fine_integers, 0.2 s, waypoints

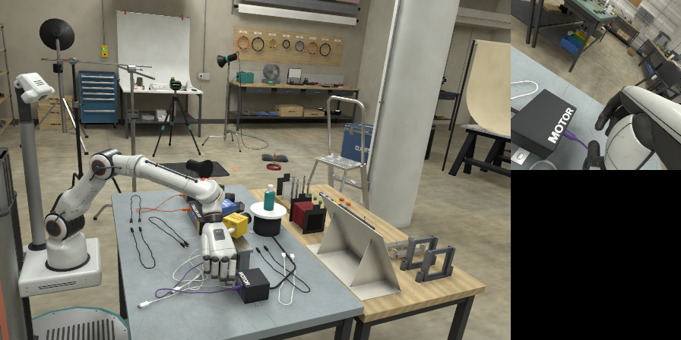R 568 -530 78, 3 0 -100, -5 -100 0, 11, tips 24 44 155, 25 89 156, 9 62 106, -14 57 94, -30 55 84. Base. Camera 190 -1573 836, 38 87 -31, 92 -38 8
56762,-53006,7828,-31383,738,-408,1062,2397,4385,15464,2496,8947,15631,915,6208,10556,-1391,5689,9387,-3009,5534,8445,0,0,0

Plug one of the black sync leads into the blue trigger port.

55641,-51731,7769,-31331,1353,-478,1054,2404,4318,15479,2494,8900,15612,911,6222,10584,-1398,5681,9382,-2954,5532,8405,20,2,3
